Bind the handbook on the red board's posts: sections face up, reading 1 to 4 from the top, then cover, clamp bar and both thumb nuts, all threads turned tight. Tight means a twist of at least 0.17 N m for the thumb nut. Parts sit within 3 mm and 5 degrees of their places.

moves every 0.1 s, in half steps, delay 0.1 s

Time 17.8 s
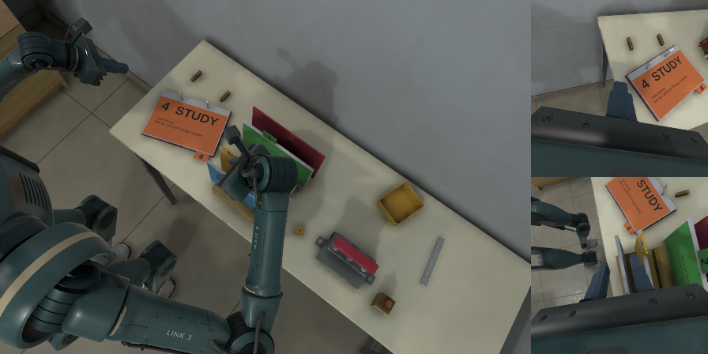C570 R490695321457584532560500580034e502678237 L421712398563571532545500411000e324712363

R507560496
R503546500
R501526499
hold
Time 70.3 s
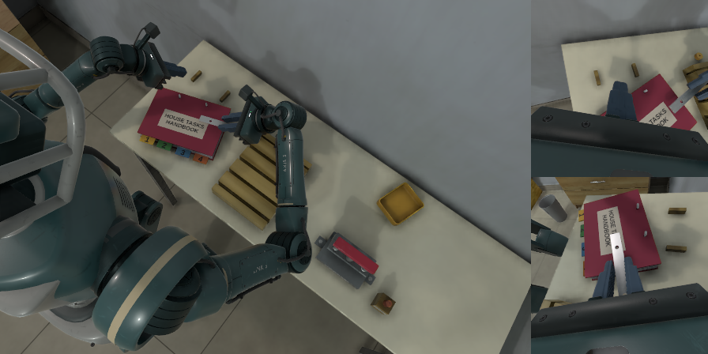C570 R483722365427564522529500596017e523699279 L458712397563571532545500411000e362712362

B500507500
B500508500
B500508501
B500509501
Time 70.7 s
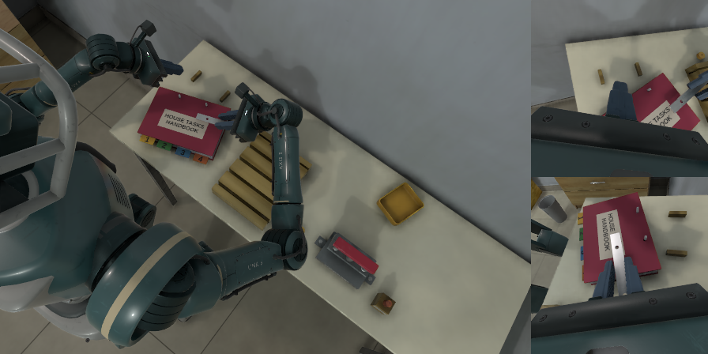C570 R480721367427564522529500596017e521699281 L456712399563571532545500411000e359712364

B501509500
B501510500
B500510500
B500511500
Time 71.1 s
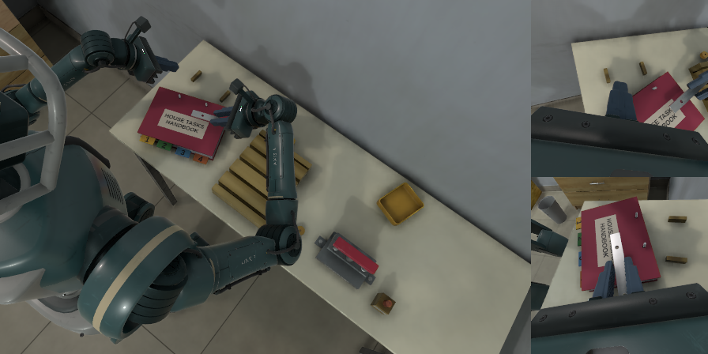C570 R477721369427564522529500596017e518699283 L453712401563571532545500411000e356712366

B500511500
B501511500
B501511500
B500511500
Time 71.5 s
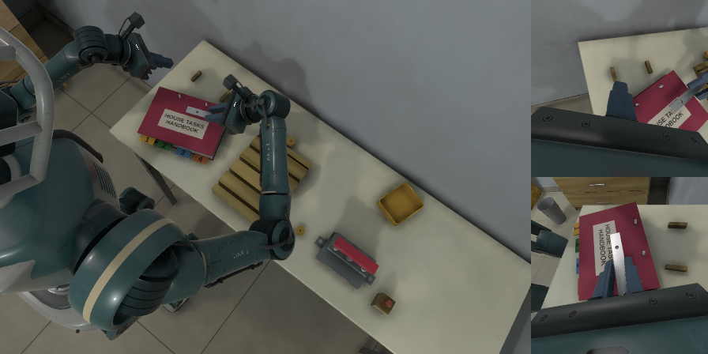C570 R474721372427564522529500596017e514699286 L449712404563571532545500411000e352712369

B500511500
B500511500
B501511501
B500510501
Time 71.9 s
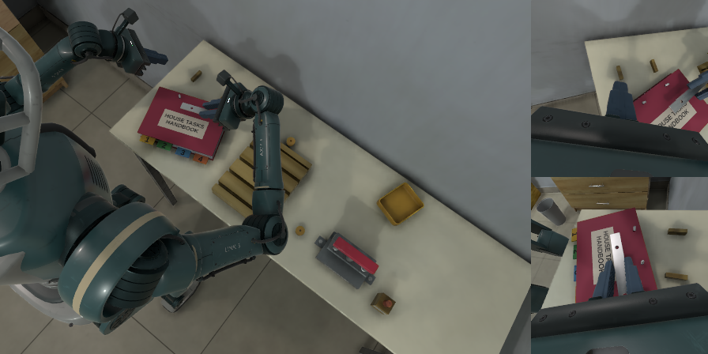C570 R470721375427564522529500596017e510699289 L445712407563571532545500411000e349712372

B500509500
B500509500
B501509500
B501508500
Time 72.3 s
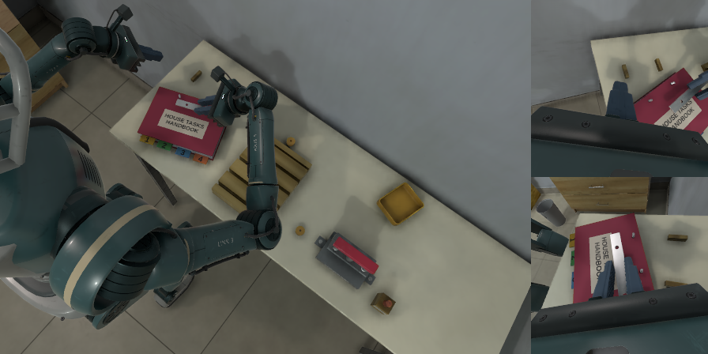C570 R466721377427564522528500596017e507699291 L442712409563571532545500411000e345712374

B500507500
B500507500
B500506500
B500505500
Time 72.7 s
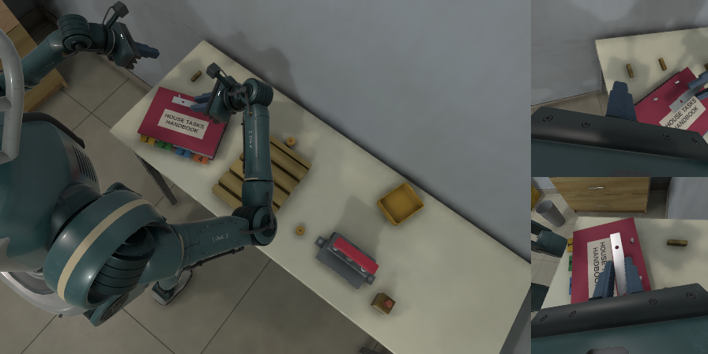C570 R464721379427564522528500596017e505699293 L439712411563571532545500411000e343712376

B500504500
B500503500
hold
B500501500
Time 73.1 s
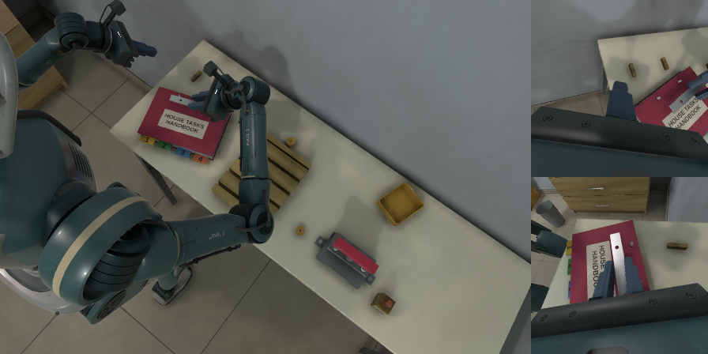C570 R462721380427564522528500596017e503699294 L437712412563571532545500411000e341712377

hold
hold
hold
hold
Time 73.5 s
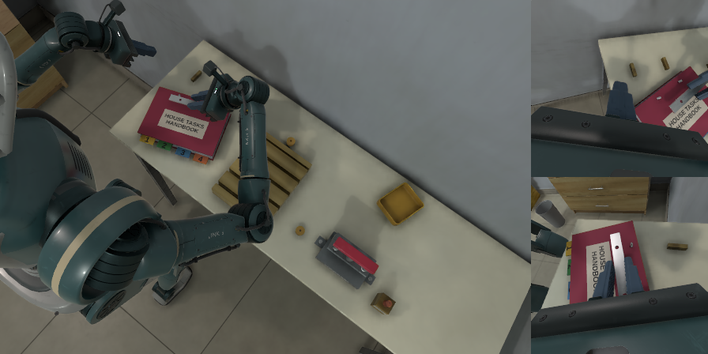C570 R462721381427564522528500596017e503699294 L437712412563571532545500411000e341712377

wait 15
R495508517
R488516533500502500500
R486518539
R488514533500502500500
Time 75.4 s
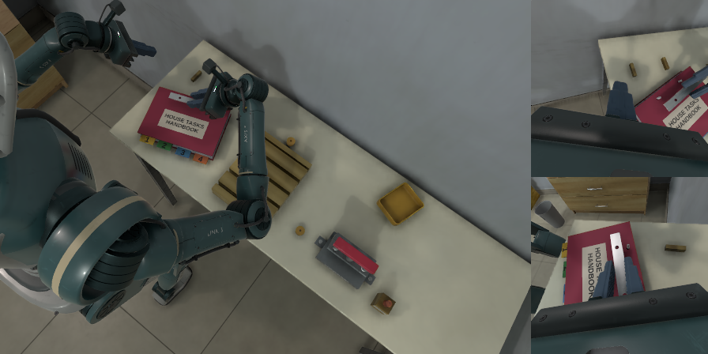C570 R461723384427564522529500596017e501699297 L437712412563571532545500411000e341712377

R494508519500502500500
hold
hold
R500500500
